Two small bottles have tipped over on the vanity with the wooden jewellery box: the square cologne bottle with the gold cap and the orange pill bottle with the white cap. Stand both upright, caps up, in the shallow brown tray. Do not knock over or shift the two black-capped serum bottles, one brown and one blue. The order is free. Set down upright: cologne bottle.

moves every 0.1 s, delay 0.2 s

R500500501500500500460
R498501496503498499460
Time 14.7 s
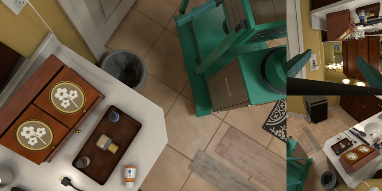C582 R518682342413517453544481412128e611596353

R496503488507495496460
R493505477511491494500
R491508471515489492482e504484453
R491509466518486491500e506484447
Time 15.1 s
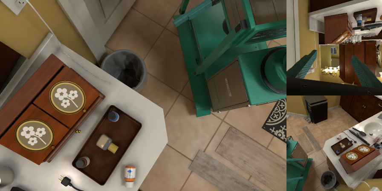C582 R515684335420529447552489415088e611593346

R491509465520485492500e511486450
R491509464521484492500
R492509464521484493500
R491509464521484494500
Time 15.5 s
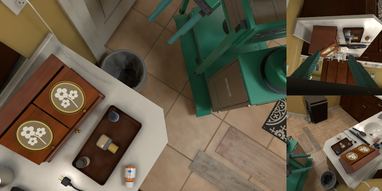C582 R511689318438554443570505429080e612589329

R491508465521484495500
R491508466521484496500
R492508466521484497500
R492507465521483497500
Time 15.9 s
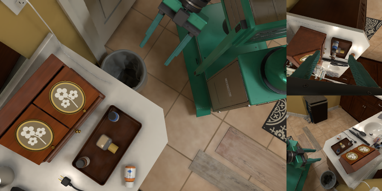C582 R508692304455573449584517449080e615587319

R491507466521483498500
R490508466521484499500
R490508466521484499500
R490508465521483500500
